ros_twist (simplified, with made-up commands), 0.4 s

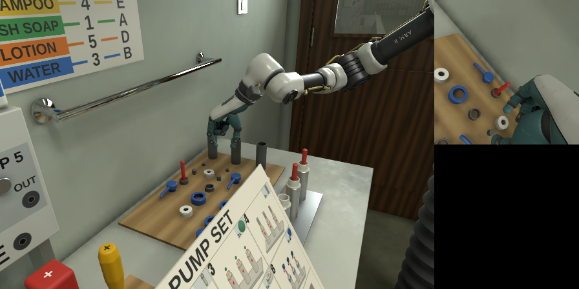R 434 -548 156, -1 1 -100, 68 -73 -1, 20, tips 15 23 124, 15 71 126, 7 43 74, -10 40 66, -22 39 59. Base. Camera 891 59 515, -53 -73 -43, -81 59 -3

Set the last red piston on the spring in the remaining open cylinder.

twist: {linear: {x: 0.121, y: -0.162, z: -0.064}, angular: {x: -0.01, y: 0.01, z: 0.17}}
gripper: {position: 0.020}
thumb: {thumb_x: 0.000, thumb_y: 0.000, thumb_z: 0.000}
index: {index_x: 0.000, index_y: 0.000, index_z: 0.000}
middle: {middle_x: 0.000, middle_y: 0.000, middle_z: 0.000}
ring: {ring_x: 0.000, ring_y: 0.000, ring_z: 0.000}
little: {little_x: 0.000, little_y: 0.000, little_z: 0.000}
cmd_vel: {linear: {x: 0.000, y: 0.000}, angular: {z: 0.000}}
